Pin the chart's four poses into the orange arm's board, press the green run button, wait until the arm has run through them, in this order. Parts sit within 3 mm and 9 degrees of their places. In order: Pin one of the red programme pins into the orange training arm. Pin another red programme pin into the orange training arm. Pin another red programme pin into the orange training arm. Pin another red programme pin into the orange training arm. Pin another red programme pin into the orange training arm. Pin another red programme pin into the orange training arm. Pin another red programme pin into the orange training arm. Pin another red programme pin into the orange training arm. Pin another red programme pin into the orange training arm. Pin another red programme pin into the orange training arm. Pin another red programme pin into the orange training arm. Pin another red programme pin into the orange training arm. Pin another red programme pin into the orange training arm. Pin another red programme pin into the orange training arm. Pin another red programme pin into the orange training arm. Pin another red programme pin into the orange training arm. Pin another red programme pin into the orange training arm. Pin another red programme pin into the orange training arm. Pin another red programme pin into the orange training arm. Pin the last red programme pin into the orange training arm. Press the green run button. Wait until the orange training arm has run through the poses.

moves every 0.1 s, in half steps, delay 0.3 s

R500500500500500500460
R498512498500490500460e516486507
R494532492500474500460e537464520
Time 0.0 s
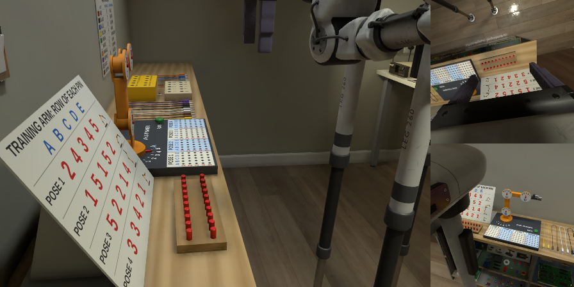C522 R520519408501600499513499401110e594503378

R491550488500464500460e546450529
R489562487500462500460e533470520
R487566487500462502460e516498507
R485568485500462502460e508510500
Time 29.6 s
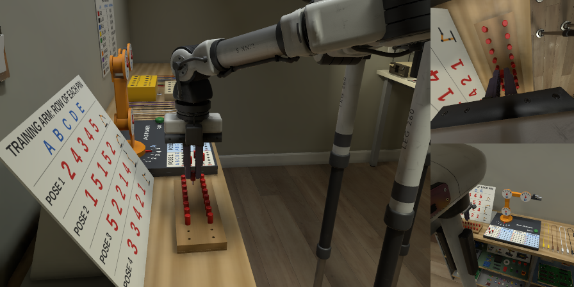C522 R491587425500600499599500513010e565502375

R505498616502500500500
R503498616
R503500616
R504502610502500498500
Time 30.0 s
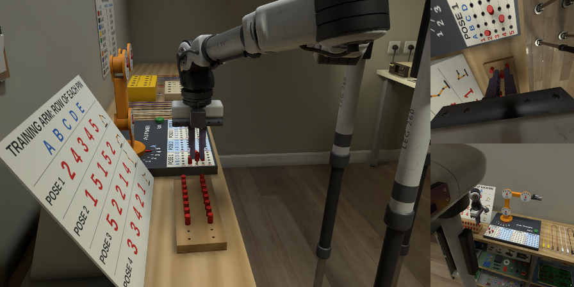C522 R492587449500600499599500514010e547503378

R503508588
R502516562
R502528532
R501536512
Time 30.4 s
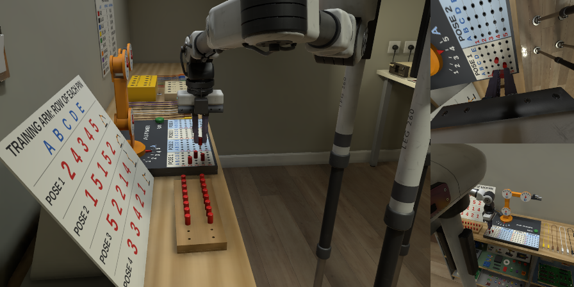C522 R493587473500600500599500513010e523505388

R500526504
hold
R500500500
hold
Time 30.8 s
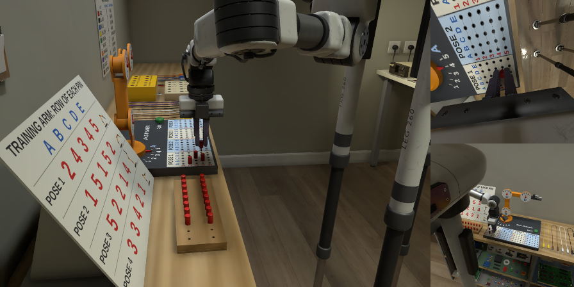C522 R493593479501600500599499514010e514509394

hold
R500502498
R500506498
R500512500
R500516500
R500518500
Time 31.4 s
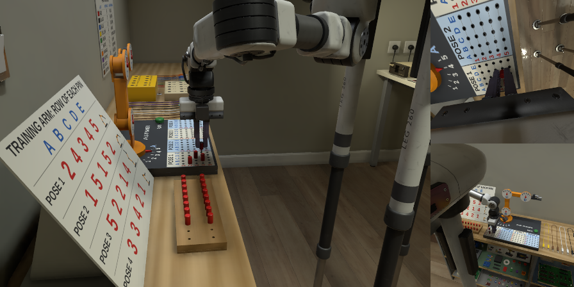C522 R493594479500600500599500514010e514509394

R500520500
R502514500
hold
hold
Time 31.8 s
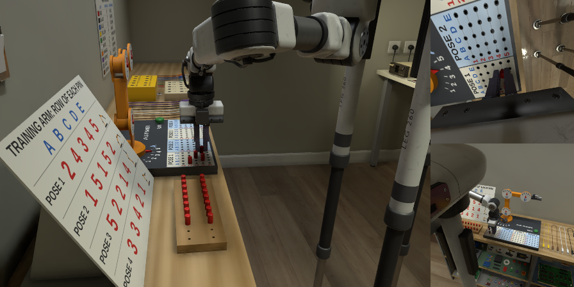C522 R493597479500600500599500514010e513511394

R500504500500500500514
hold
hold
R500502500
R500494500
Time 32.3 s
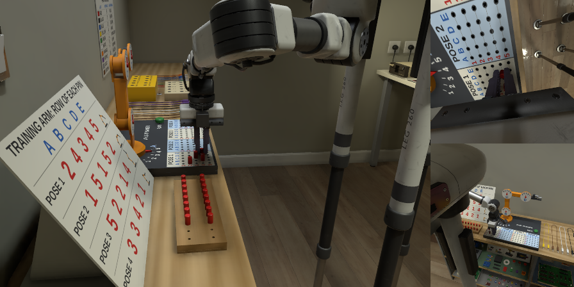C522 R493598479500600500599500514010e513512395

R500476500
R500462496
R503466476
R505478452
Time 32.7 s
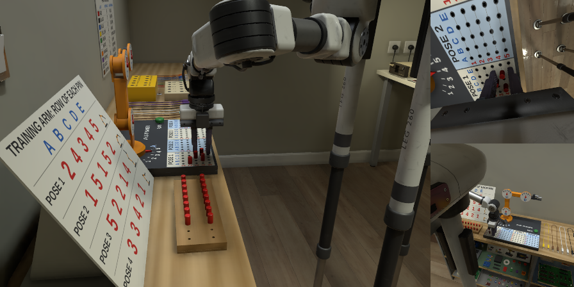C522 R493598479500600500599500514024e513512395

R506488426
R509496409
R508500403
R510500401
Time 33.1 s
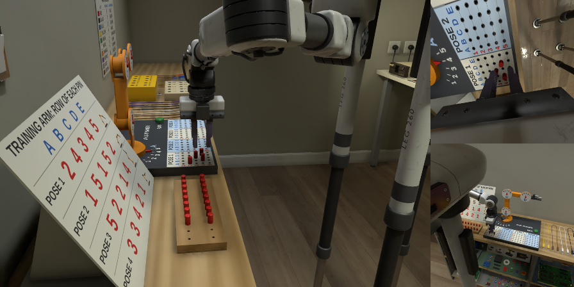C522 R494592474500600500599500514024e519507390

R510500401
R508500401e599494472
R508502401e595496478
R508502403498500500500e589494485
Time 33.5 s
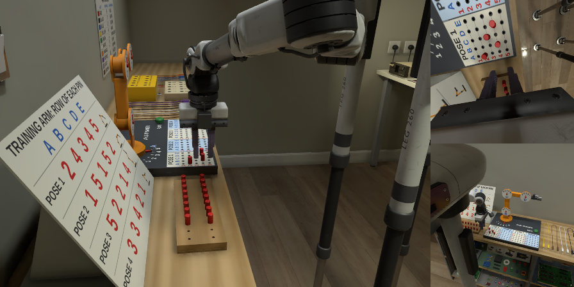C522 R496591454500600501599500514024e540504380

R508500403
R510500403
R510500401
R508502403
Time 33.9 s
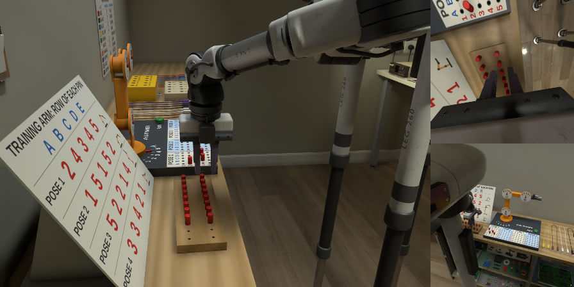C522 R498591433500600500599500513024e561502375

R507504415
R506508432
R506516460
R503520484
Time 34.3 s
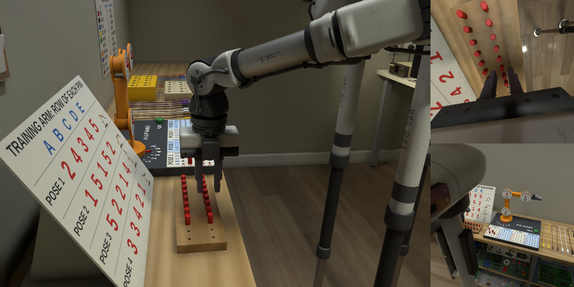C522 R500591413500600501599500513024e577501375

R500514496
hold
hold
hold
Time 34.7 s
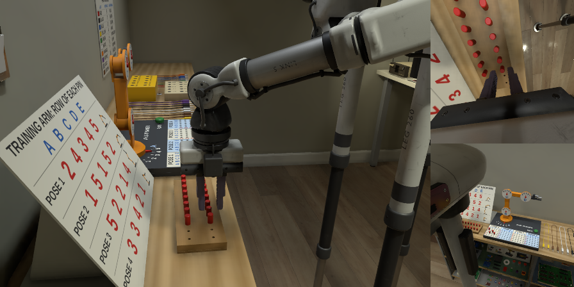C522 R501594403500600501599499513024e581503375

R500512500
R500526500
R500526500
R502516500
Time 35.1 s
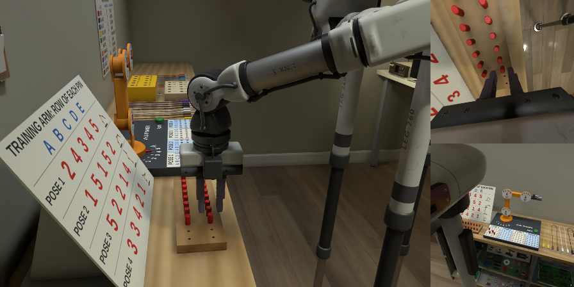C522 R501595403500600500599500514024e581503375

R500508500
R500502500
hold
R500500500500500500476
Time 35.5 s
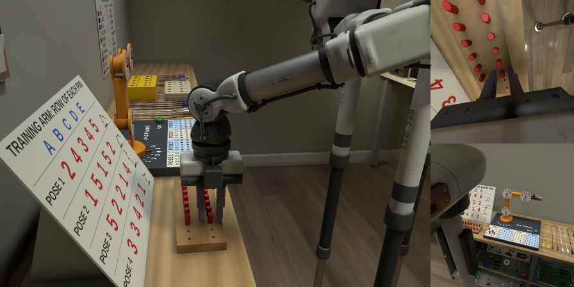C522 R501599403500600500599500514024e580506375

hold
hold
hold
hold
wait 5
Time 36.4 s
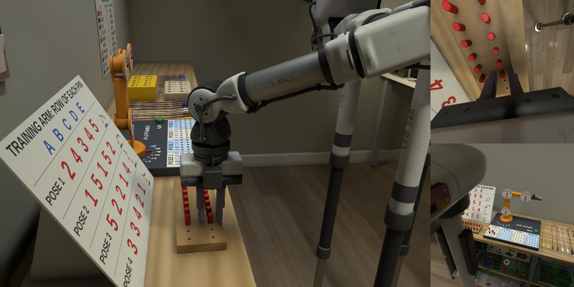C522 R501600403500600500599500514024e580506375

hold
hold
R500476500
R500450502
R499436516
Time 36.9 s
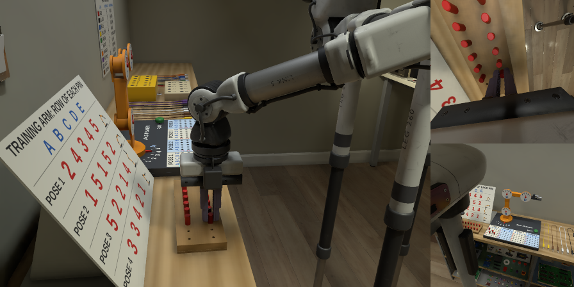C522 R501600403500600500599500514010e580506375

R498442538
R496464568500500500500
R494488597
R494498611
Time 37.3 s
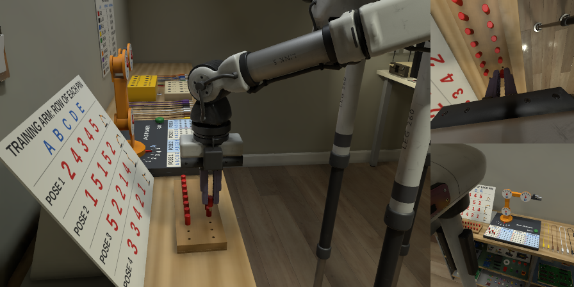C522 R501589405500600500599500514010e581501376

R495500613
R494500611e414508503
R495500613
R494500611502500500500
